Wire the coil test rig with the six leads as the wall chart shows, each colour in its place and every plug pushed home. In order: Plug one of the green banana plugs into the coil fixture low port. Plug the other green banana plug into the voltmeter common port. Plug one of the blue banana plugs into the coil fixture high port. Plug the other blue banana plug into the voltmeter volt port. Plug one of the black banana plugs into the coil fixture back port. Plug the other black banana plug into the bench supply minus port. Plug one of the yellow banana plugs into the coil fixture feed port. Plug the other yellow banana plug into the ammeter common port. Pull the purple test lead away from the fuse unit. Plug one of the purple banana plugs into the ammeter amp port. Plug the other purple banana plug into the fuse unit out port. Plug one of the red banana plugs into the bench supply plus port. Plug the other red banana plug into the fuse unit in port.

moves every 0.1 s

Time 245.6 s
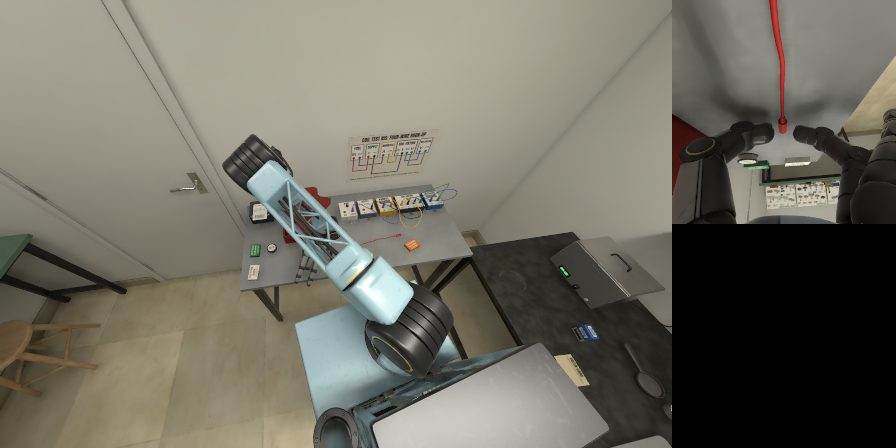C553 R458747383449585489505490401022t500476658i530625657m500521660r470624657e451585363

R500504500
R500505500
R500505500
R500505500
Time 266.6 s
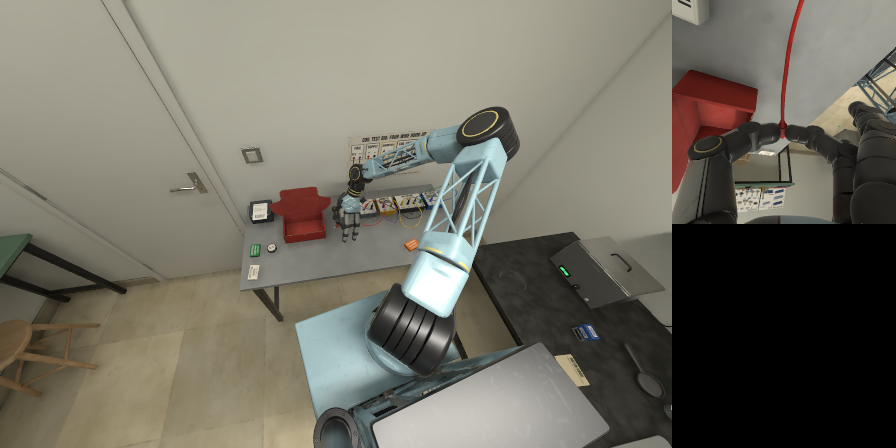C553 R504711416467589470553492416004t500484658i530593677m500511661r470594677e596576383

R510444514502497496500t500517489m500474481
R509444516501498497500i500501500m500473481
R509445518501498498500m500473480e508481484
R509445519501499498500r500501500e509486485
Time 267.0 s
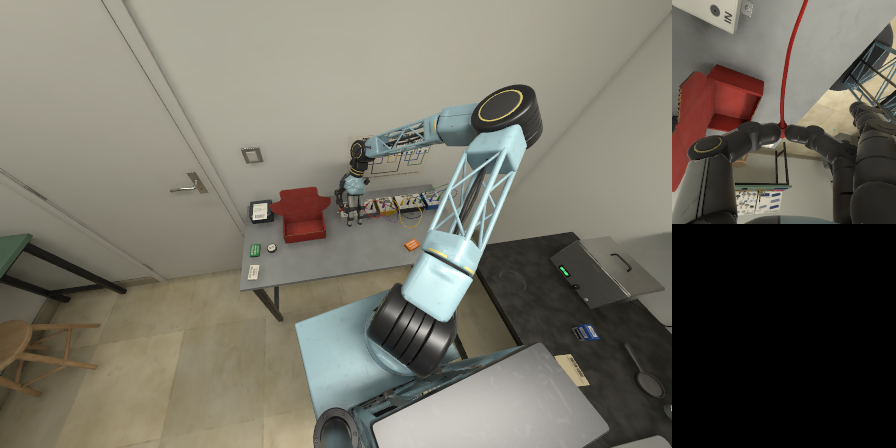C553 R508688422472592472556492417004t500484659i530595677m500511661r470594676e597563375

R509445519501499498500
R508444519501499498500
R508445519500498498500
R509445519500498498500
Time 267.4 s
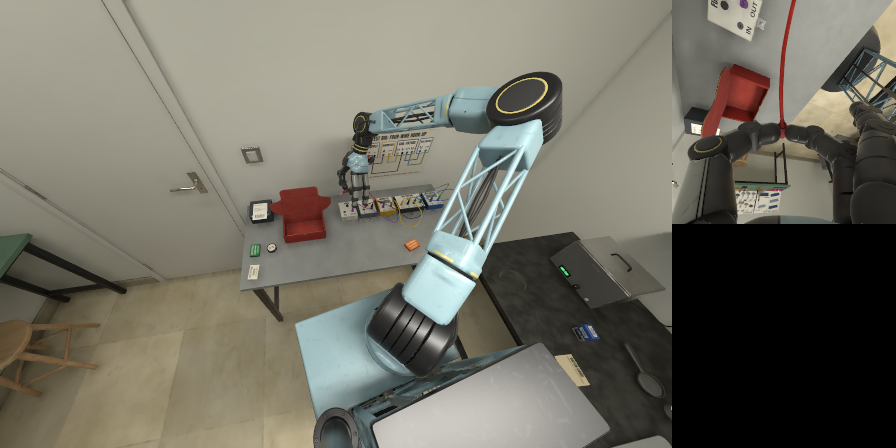C553 R511666429475593473557491418004t500484659i530594677m500511661r470595676e597554369

R509445520501498498500e502492493
R508445519501499498500e502495495
R509445520501499498500e497492496
R509445520501499498500
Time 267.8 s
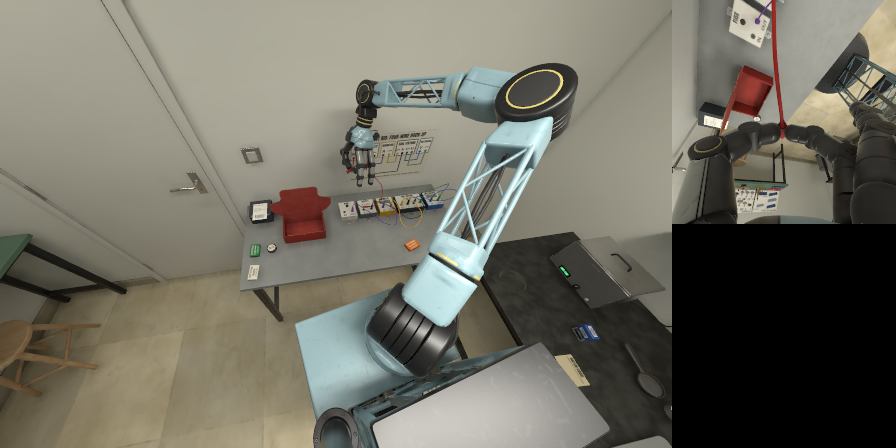C553 R514643437478594474558491419004t500484659i530594677m500511661r470595676e596550366

R507447517501499498500
R507450515500499498500
R506455512
R503459509
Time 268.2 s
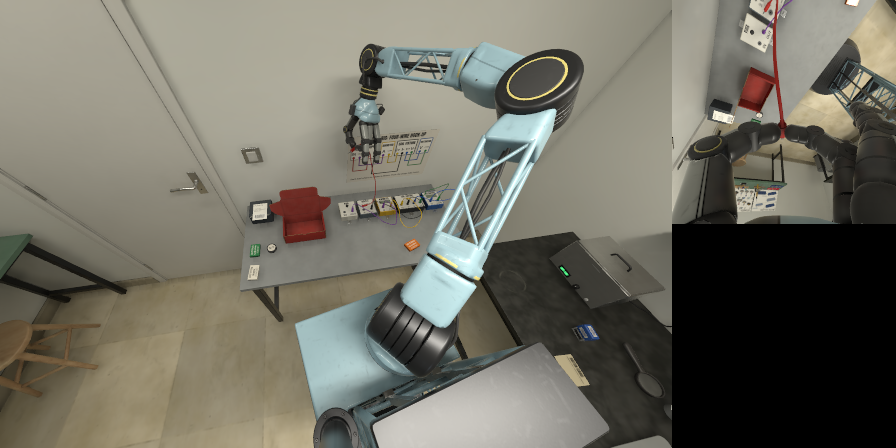C553 R517623443481595475559491420004t500484659i530594677m500511661r470595676e592544364

R502462505
R502463504
R502464504
R501464505
